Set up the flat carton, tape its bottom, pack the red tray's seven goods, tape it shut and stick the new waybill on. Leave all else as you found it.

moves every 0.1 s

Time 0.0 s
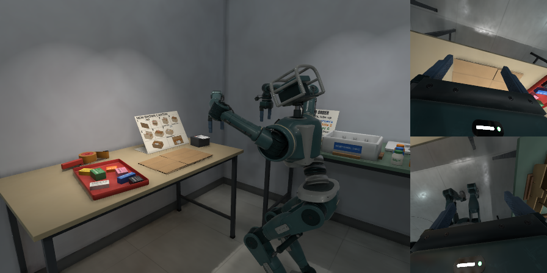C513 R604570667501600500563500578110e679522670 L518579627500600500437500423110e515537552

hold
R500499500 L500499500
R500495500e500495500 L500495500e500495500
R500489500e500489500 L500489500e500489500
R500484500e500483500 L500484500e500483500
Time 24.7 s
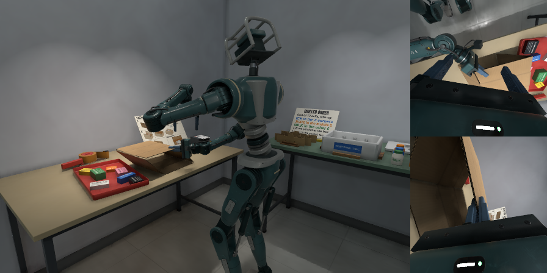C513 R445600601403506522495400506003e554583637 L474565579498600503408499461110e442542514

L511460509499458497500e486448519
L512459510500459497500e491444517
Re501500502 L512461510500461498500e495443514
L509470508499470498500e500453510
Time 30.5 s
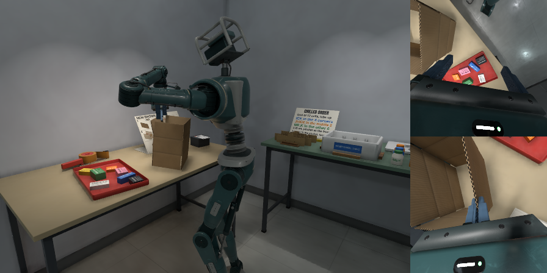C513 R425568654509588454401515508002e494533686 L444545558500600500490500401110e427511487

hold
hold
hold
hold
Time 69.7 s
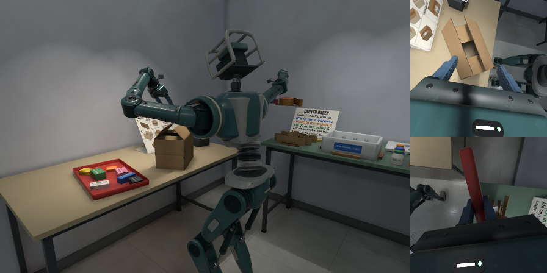C513 R629544722477596516539495592022e618512645 L444535610540581543573500432090e418527519

R500478500e499479501 L499480499e500480500
R500479500e500479500 L500481499e500480499
R501478499e500478499 L500479500e500479500
R501479499e500478499 L500480500e500480500
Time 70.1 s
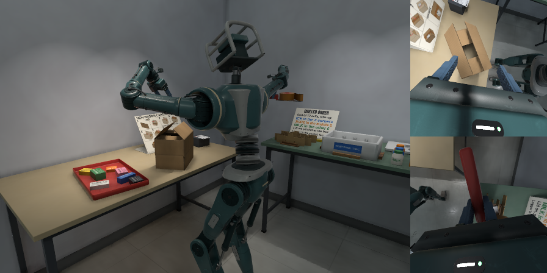C513 R629535722477596515538495592022e617503645 L444526610540581543573500432090e418518519

R500478499e500478500 L500480500e500480500
R500480500e500480500 L500481499e500481500
R500483500e502481498 L499485499e499482499
R500489500e504485497 L499491500e499487498
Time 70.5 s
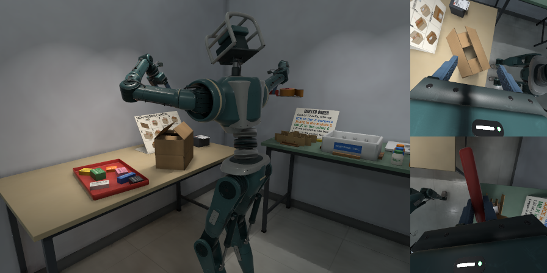C513 R629528722477596516538494592022e618495645 L444519610540581543573500432090e418510519

R500495499e503494498
Re500499499
hold
hold
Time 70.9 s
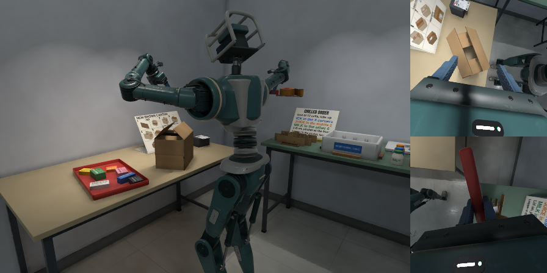C513 R629528722477596515538494592022e619494644 L444519610540581543573500432090e418509519

L500499499
R495499500500499500500
R485501501499498502500
R468502502498496506500
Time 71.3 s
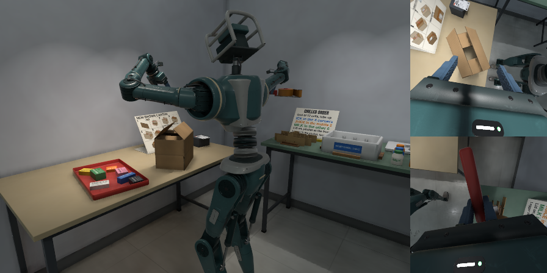C513 R625529722473595514537496593022e619494644 L444519610540581543573500432090e418509519

R450503503497493509500
R439504502497491512500e497506507
R435503501497490513500e496509506
R435502499497490513500e495510507
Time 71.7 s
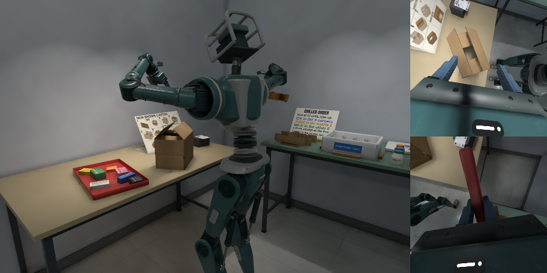C513 R599530724455589506524506597022e618498647 L444519610540581543573500432090e418509519

R434502497497490513500e495513507
R434502497498491513500e495515507
R434501496499492514500e494516509
R435502495500492514500
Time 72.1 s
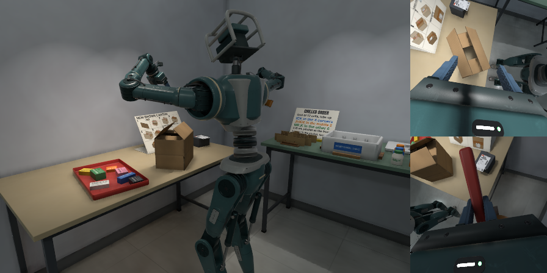C513 R571532722437578496509512599022e615504651 L444519610540581543573500432090e418509519

R434503494500493514500
R435504493500494515500
R435505491501495516500
R436504489502496516500
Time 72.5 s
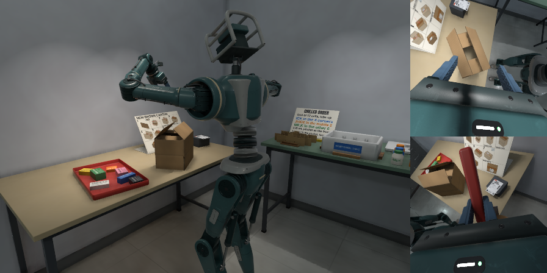C513 R543534719422561491498512599022e612516655 L444519610540581543573500432090e418509519

R437505487502496516500e494520505
R438506486502497517500e493520503
R438505484502499517500e491524504
R439506481502500517500e490528503
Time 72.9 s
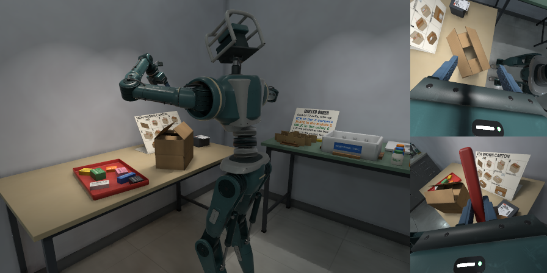C513 R516537713409540489491508599022e608525657 L444519610540581543573500432090e418509519

R440506478503500518500e487534502
R441506477503501518500e485537500
R442505475503502519500e481541498
R443504473503503519500e476544496
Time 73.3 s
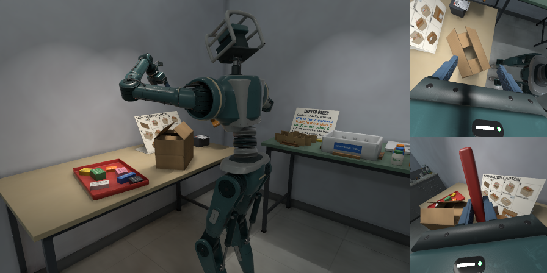C513 R491540703401514491491501600022e601542658 L444519610540581543573500432090e418509519

R444504473503504519500e472546492
R444504472502506518500e466547489
R445504471502507517500e462546485
R447504469502508516500e459543482
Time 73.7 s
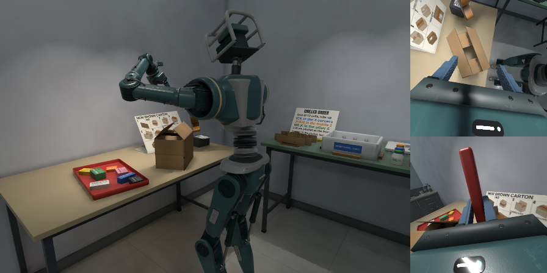C513 R468542692401488500500496600022e587561654 L444519610540581543573500432090e418509519

R448505468501509514500e457540478
R456503471500508510500e461532478
R468501478500506506500e471521483
R482500487501503504500e483510490
